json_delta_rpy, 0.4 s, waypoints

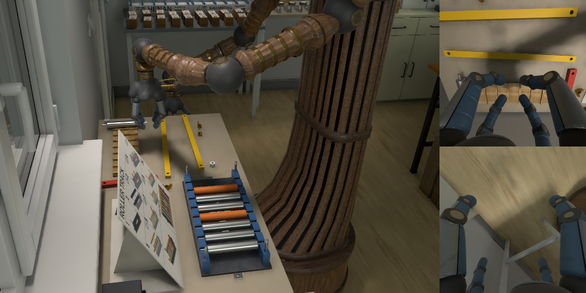R 418 -621 559, 0 0 -100, 0 100 0, 195, tips 0 -110 179, 109 0 179, 0 109 179, -109 0 179. L 655 -74 904, -1 1 -100, -58 82 1, 48, tips 0 34 179, 34 0 179, 0 -34 178, -33 0 178. Base. Camera 992 1494 1753, -32 -80 -51, -93 35 3

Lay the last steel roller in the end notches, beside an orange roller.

{"right": {"position": {"x": -0.1, "y": 0.1, "z": -0.1}, "index": {"index_x": -0.1, "index_y": 0.0, "index_z": 0.0}, "middle": {"middle_x": 0.0, "middle_y": -0.1, "middle_z": 0.0}, "ring": {"ring_x": 0.1, "ring_y": 0.0, "ring_z": 0.0}}, "left": {"position": {"x": 51.0, "y": -154.9, "z": -25.7}, "rotation": {"roll": -0.4, "pitch": -0.7, "yaw": 0.0}, "thumb": {"thumb_x": 0.0, "thumb_y": 0.1, "thumb_z": 0.0}, "index": {"index_x": 0.1, "index_y": 0.0, "index_z": 0.0}, "middle": {"middle_x": -0.3, "middle_y": 0.2, "middle_z": 0.2}, "ring": {"ring_x": -0.4, "ring_y": -0.1, "ring_z": 0.1}}, "base": {"forward": -0.1, "left": 0.0, "turn_left": 0.0}}
